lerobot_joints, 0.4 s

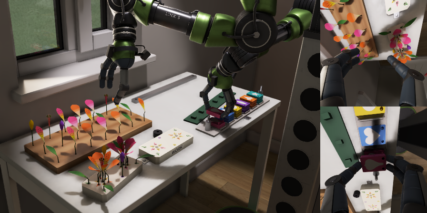R joints -77 -16 92 -42 -71 -91, 212 33 69, 1 0 -100, -100 -1 -1, 54, tips 0 -35 145, 12 35 147, -12 35 147. L joints 30 -14 117 -32 -112 -56, 317 422 222, 24 14 -96, -92 35 -18, 64, tips 0 41 146, 12 -40 147, -12 -40 147. Torso joints 789. Base. Camera -373 1028 608, 59 -69 -43, -75 -66 4
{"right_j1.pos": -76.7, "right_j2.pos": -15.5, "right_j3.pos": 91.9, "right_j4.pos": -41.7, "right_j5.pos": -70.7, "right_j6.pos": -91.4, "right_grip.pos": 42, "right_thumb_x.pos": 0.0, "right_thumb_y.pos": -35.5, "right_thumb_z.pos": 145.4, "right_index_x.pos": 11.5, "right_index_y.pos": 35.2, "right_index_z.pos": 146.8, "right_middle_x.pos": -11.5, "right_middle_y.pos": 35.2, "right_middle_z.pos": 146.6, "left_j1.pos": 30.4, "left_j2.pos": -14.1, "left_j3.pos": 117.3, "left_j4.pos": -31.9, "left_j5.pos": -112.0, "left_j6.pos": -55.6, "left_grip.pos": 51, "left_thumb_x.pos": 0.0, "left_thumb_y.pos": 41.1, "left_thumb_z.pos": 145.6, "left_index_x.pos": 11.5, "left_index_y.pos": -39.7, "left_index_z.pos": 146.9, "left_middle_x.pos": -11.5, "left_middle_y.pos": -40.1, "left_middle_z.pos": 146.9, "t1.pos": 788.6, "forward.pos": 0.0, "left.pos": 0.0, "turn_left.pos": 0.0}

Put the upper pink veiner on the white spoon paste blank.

{"right_j1.pos": -76.9, "right_j2.pos": -15.5, "right_j3.pos": 92.0, "right_j4.pos": -41.4, "right_j5.pos": -71.2, "right_j6.pos": -91.3, "right_grip.pos": 30, "right_thumb_x.pos": 0.0, "right_thumb_y.pos": -32.4, "right_thumb_z.pos": 145.6, "right_index_x.pos": 11.5, "right_index_y.pos": 32.3, "right_index_z.pos": 146.7, "right_middle_x.pos": -11.5, "right_middle_y.pos": 32.4, "right_middle_z.pos": 146.6, "left_j1.pos": 30.4, "left_j2.pos": -14.1, "left_j3.pos": 117.3, "left_j4.pos": -31.9, "left_j5.pos": -112.0, "left_j6.pos": -55.6, "left_grip.pos": 51, "left_thumb_x.pos": 0.0, "left_thumb_y.pos": 40.6, "left_thumb_z.pos": 145.6, "left_index_x.pos": 11.5, "left_index_y.pos": -39.4, "left_index_z.pos": 146.9, "left_middle_x.pos": -11.5, "left_middle_y.pos": -40.0, "left_middle_z.pos": 146.9, "t1.pos": 788.6, "forward.pos": 0.0, "left.pos": -0.1, "turn_left.pos": 0.0}
